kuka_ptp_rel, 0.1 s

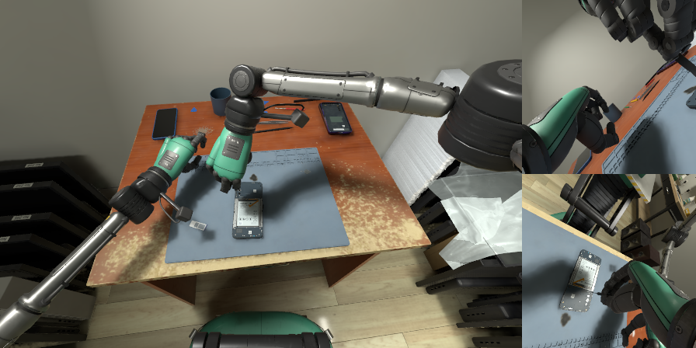R joints 94 15 -97 81 116 -77 -106, 439 60 846, 21 13 -97, -94 29 -17, 0, tips 15 36 125, 21 47 122, 4 52 123, -9 33 67, -19 34 62. L joints 4 39 -20 110 -20 -3 45, 555 162 822, 74 -24 -63, -53 37 -76, 11, tips 17 -29 106, 18 -65 108, 7 -44 74, -10 -40 66, -21 -39 60. Torso joints 216. Base. Head 0 44. Camera 149 0 1257, 60 0 -80, 0 -100 0

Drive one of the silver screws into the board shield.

R: PTP_REL {A1 0.08, A2 -0.01, A3 0.08, A4 -0.01, A5 0.05, A6 -0.11, A7 0.04}
L: GRIP(11.1)
